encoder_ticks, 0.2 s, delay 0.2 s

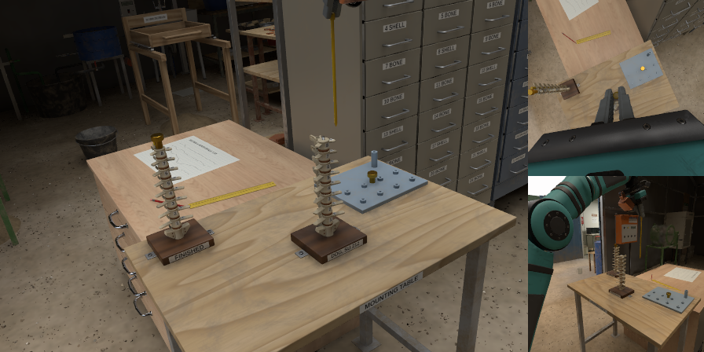R joints 4 20 46 -11 90 -156, 880 -94 492, 36 -21 -91, -50 -87 0, 10. Camera 338 740 605, 62 -66 -43, -76 -65 -10
2089,2280,2575,1925,3077,274,10

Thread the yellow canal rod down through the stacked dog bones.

2017,2262,2566,1938,3097,245,0
